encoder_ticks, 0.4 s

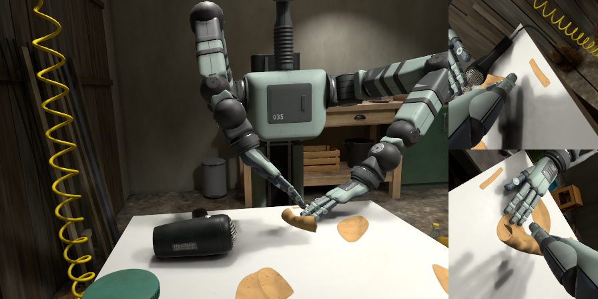R joints 138 7 2 107 -19 -15 -80, 505 -153 819, 18 -22 -96, 20 96 -18, 23, tips 47 87 63, 23 119 84, 4 127 88, -15 122 82. L joints 104 32 42 109 0 -3 -94, 446 29 733, 6 -18 -98, -23 95 -19, 26, tips 46 -87 63, 22 -120 82, 4 -131 83, -15 -122 82. Torso joints 610. Camera 1147 -240 1064, -98 2 -19, 3 100 -5
3617,2128,2066,3265,1827,1873,1139,23,47,87,63,23,119,84,4,127,88,-15,122,82,3235,2414,2523,3288,2050,2019,976,26,46,-87,63,22,-120,82,4,-131,83,-15,-122,82,610

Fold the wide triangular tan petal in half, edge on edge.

3599,2201,2084,3337,1814,2015,1231,26,47,87,63,23,122,79,4,130,85,-15,122,82,3236,2405,2521,3283,2065,2018,987,10,47,-87,63,22,-120,82,3,-119,95,-14,-120,84,609
